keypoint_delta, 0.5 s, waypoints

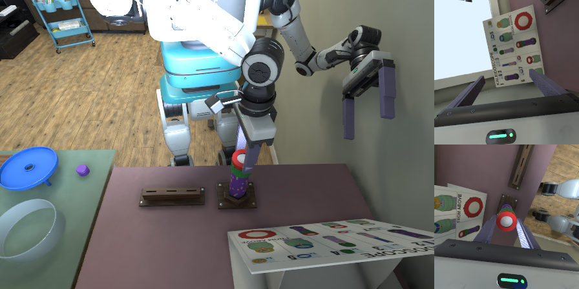R 81 445 336, 0 100 0, -21 0 98, 57. L 370 366 382, -17 39 -91, 1 92 39, 128. Base. Camera 1386, 2 76 65, 100 -3 0

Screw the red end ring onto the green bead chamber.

R500500500503500486497500514
